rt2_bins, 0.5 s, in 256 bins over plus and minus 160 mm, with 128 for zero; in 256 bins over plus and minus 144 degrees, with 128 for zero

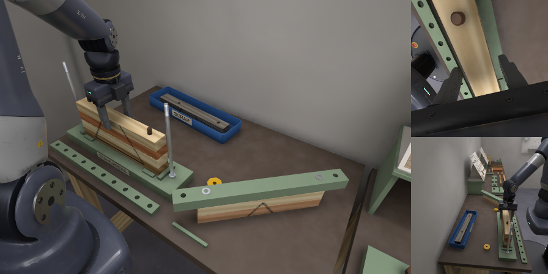R 368 174 950, 0 0 -100, 100 0 0, 60. Base. Camera 26 -363 1363, 64 45 -62, 58 -81 2

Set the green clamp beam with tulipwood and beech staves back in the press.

0 139 99 182 128 128 103 107 128 128 128
